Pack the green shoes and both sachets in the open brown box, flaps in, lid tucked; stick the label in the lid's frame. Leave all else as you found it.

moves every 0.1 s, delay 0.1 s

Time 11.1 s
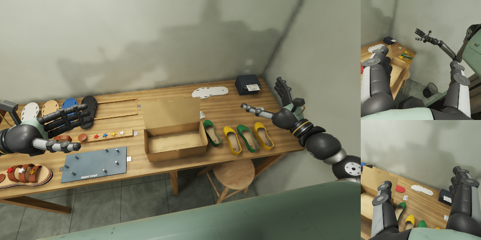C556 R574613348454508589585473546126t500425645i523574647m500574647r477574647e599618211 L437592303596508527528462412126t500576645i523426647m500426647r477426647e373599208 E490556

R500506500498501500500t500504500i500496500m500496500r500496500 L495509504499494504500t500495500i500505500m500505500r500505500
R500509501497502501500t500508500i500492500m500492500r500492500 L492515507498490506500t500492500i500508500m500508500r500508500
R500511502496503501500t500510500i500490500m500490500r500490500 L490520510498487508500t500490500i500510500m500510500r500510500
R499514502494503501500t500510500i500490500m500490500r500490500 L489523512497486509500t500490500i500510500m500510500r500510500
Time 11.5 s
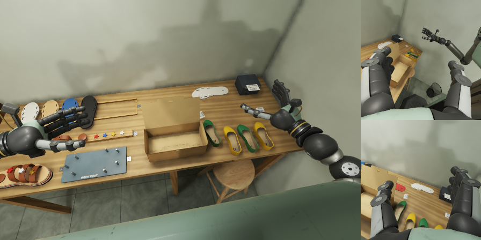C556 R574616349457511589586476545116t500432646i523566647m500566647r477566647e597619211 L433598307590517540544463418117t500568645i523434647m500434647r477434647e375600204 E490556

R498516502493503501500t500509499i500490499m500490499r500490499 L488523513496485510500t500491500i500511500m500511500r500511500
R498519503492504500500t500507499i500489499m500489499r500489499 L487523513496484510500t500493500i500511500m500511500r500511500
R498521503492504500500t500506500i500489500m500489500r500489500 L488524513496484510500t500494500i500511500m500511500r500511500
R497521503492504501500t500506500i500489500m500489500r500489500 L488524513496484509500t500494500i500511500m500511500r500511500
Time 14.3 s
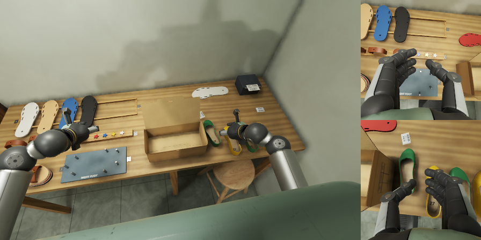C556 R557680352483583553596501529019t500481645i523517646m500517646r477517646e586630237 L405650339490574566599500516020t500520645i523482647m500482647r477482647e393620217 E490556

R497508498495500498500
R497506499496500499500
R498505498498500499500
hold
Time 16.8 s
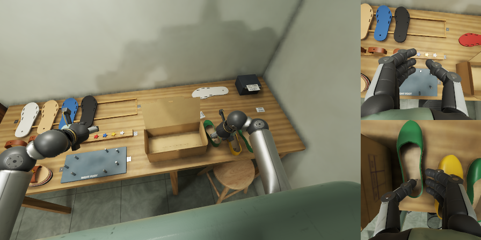C556 R550694352493597523595500531019t500481645i523518646m500518646r477518646e574631259 L405649338490574566599500516020t500520645i523482647m500482647r477482647e394620217 E490556

R501508501
hold
hold
hold
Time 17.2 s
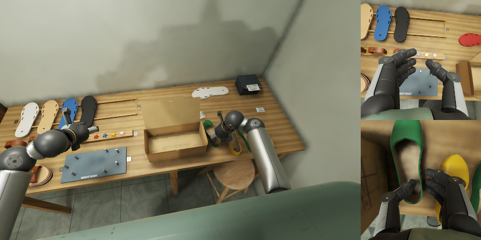C556 R551697352493598520595501531019t500481645i523518646m500518646r477518646e574631260 L405649338490574566599500516020t500520645i523482647m500482647r477482647e394620217 E490556

Rt500503500i500497500m500497500r500497500
Rt500505500i500496500m500496500r500496500
Rt500505500i500496500m500496500r500496500
Rt500505500i500496500m500496500r500496500
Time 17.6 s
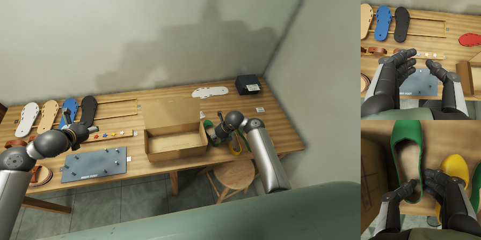C556 R551697352493598520595501531014t500484645i523515646m500515646r477515646e574631260 L405649338490574566599500516020t500520645i523482647m500482647r477482647e393620217 E490556

Rt500505500i500496500m500496500r500496500
Rt500505500i500496500m500496500r500496500
Rt500505500i500496500m500496500r500496500
Rt500505500i500496500m500496500r500496500
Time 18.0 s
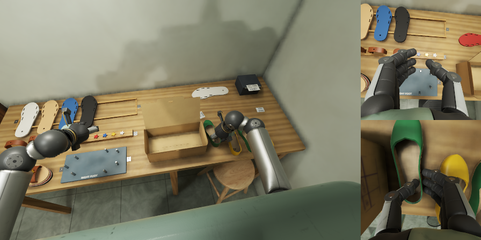C556 R551697352493598520595501531004t500489645i523511646m500511646r477511646e574631260 L405649338490574566599500516020t500520645i523482647m500482647r477482647e393620217 E490556

Rt500505500i500496500m500496500r500496500
Rt500500499i500495500m500498500r500500501
Rt500505498i500499499m500498499r500498499
Rt500513493i500495497m500494497r500494497
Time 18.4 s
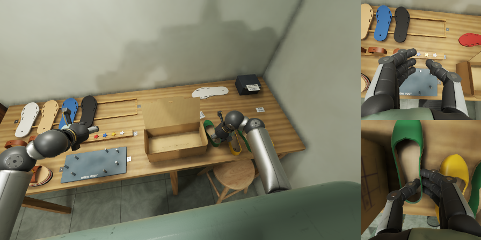C556 R551697352493598520595501531000t500491645i523507647m500509647r477509647e574631260 L405649338490574566599500516020t500520645i523482647m500482647r477482647e394620217 E490556

Rt500521488i500492495m500490495r500489494
Rt500523487i500490496m500488495r500488495
R500494499502500500500t500521488i500490496
R500484498504500501500
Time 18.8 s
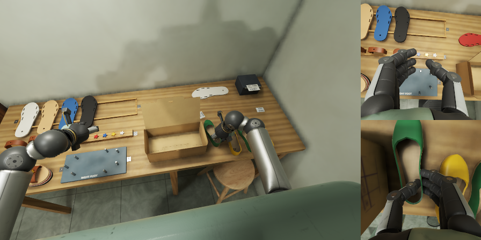C556 R550696352493598521595500531000t500493644i523507646m500508646r477507646e574631259 L405649338490574566599500516020t500520645i523482647m500482647r477482647e394620217 E490556

R500472498508500503500i500489495
R500462498511500504500e498503482 L500499499
R500457498513499504500e499503481
R501455498514498505500e499503480
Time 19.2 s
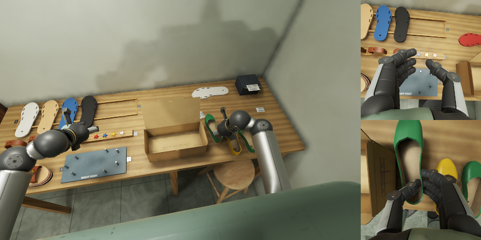C556 R551681352489593536595500531000t500493644i523507646m500508646r477507646e573633252 L405649338490574566599500516020t500520645i523482647m500482647r477482647e393620217 E490556

R502457497515496506500
R502459498515493506500
R500465498515491505500
R497469497514489503500
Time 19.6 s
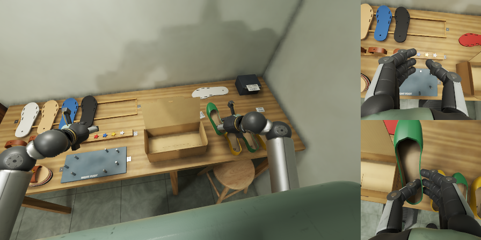C556 R551664352478581554592499540000t500493644i523507646m500508646r477507646e575633243 L405649339490574566599500516020t500520645i523482647m500482647r477482647e393620217 E490556

R493476494512487501500
R487483493510484499500
R483489492508483498500
R479494491506483496500
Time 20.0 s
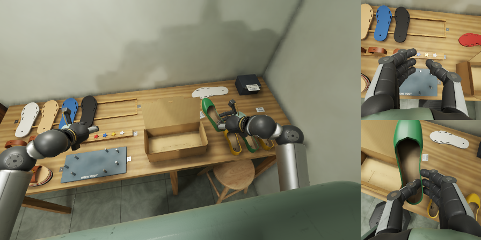C556 R545656350466573559581491558000t500493644i523507646m500508646r477507646e578632239 L405649339490574566599500516020t500520645i523482647m500482647r477482647e393620217 E490556

R477496490505483495500
R477497489505483495500
R477499489505484494500
R476500490504484493500
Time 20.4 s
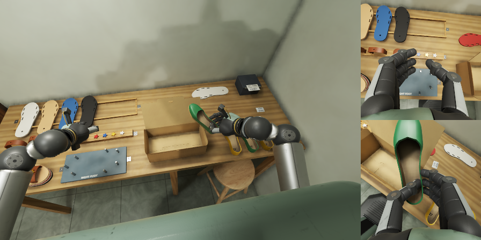C556 R535655345458572555562479575000t500493644i523507646m500508646r477507646e580632239 L405649339490574566599500516020t500520645i523482647m500482647r477482647e393620217 E490556

R475500491503484493500e511497513
R474501492503483493500e518495518
R474503493503484492500e512496520
R474504494503485491500
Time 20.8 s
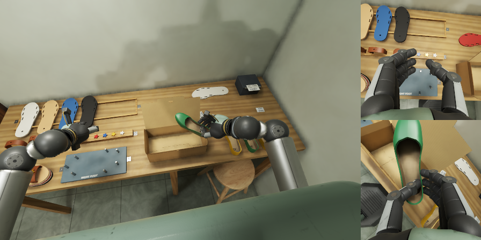C556 R523655342454575547539470587000t500493644i523507646m500508646r477507646e585630246 L405649339490574566599500516020t500520645i523482647m500482647r477482647e393620217 E490556

R473504495503485490500e500498526
R471506496502485489500e504495533
R472507497502486488500e497495535
R472508498502487488500e488496533
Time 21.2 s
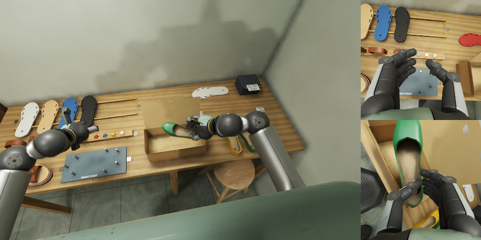C556 R510658341457581540513462591000t500493644i523507646m500508646r477507646e585629258 L405649339490574566599500516020t500520645i523482647m500482647r477482647e394620217 E490556

R472507498501487488500e489494536
R474506498501488489500e492490538
R479505498501490491500t500519489m500488494e493491532
R486504498501493493500e493493523
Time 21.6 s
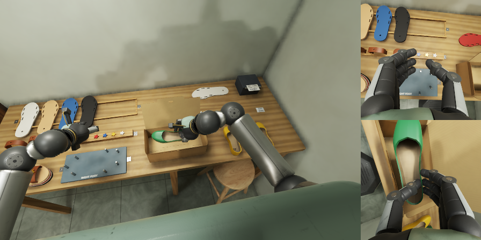C556 R499662340464587535490459591000t500493644i523507646m500508646r477507646e581626273 L405649338490574566599500516020t500520645i523482647m500482647r477482647e394620217 E490556

R492502498501496496500e495496515
Re498498507
hold
hold
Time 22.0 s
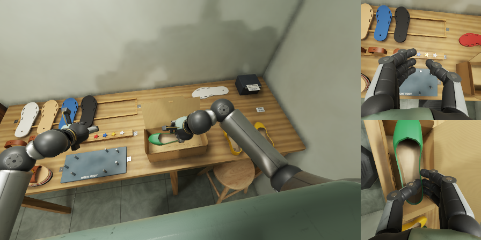C556 R497662340467588535485459590000t500493644i523507646m500508646r477507646e580624277 L405649338490574566599500516020t500520645i523482647m500482647r477482647e394619217 E490556

hold
R500502500497500500500
R499505500493500499500e493493517
R497508500489500499500e497484532
